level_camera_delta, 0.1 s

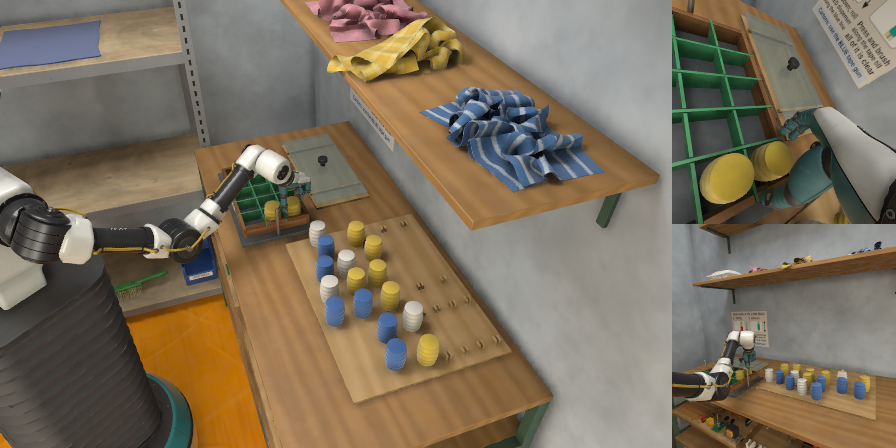R -131 1032 1308, 2 100 0, 43 -1 90, 77, tips 15 1 125, 24 92 126, 6 93 125, -10 40 64, -21 39 59. Base. Camera 1116, 0 65 76, 100 0 0

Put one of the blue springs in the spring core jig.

R506471480500502500501t500500500i500501500m500500500r500500502l500500500 B500500500
